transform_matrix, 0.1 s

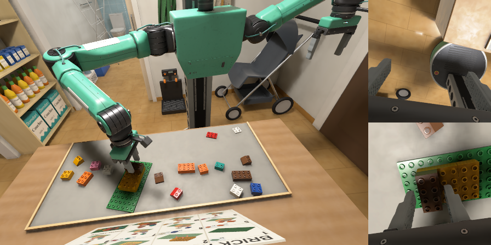R 549 -402 66, 1 1 -100, 94 -34 1, 42. L 398 369 320, 0 0 -100, 0 -100 0, 110. Base. Camera 954 -251 567, -76 9 -65, 17 98 -7
right matrix: 0.339 0.941 0.009 0.549 0.941 -0.340 0.005 -0.402 0.008 0.006 -1.000 0.066; gripper: 0.042
left matrix: 1.000 0.000 -0.002 0.398 0.000 -1.000 -0.001 0.369 -0.002 0.001 -1.000 0.320; gripper: 0.110
base: 0.000 0.000 0.000

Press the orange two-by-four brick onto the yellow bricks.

right matrix: 0.310 0.951 0.007 0.554 0.951 -0.310 0.006 -0.371 0.008 0.005 -1.000 0.085; gripper: 0.047
left matrix: 1.000 0.000 -0.002 0.398 0.000 -1.000 0.000 0.369 -0.002 0.000 -1.000 0.320
